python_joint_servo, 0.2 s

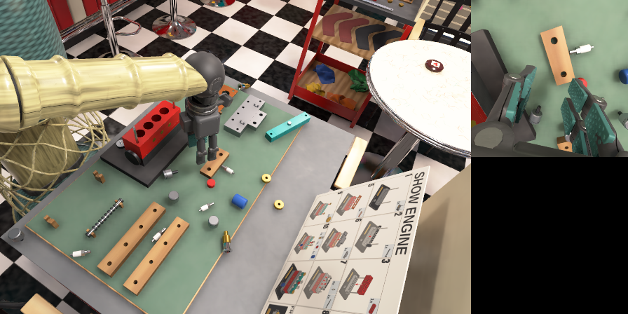R joints 117 15 65 101 113 69 17, 673 112 94, 0 0 -100, 86 -51 0, 47. Torso joints 559. Base. Camera 970 -283 724, -27 54 -80, 82 56 10
arm.servo_j([2.035, 0.258, 1.134, 1.771, 1.974, 1.206, 0.297])
arm.gripper.move(0.047)
torso.move(0.559)
base.move(0.000, 0.000, 0.000)

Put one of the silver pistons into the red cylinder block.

arm.servo_j([2.051, 0.270, 1.139, 1.775, 1.988, 1.217, 0.306])
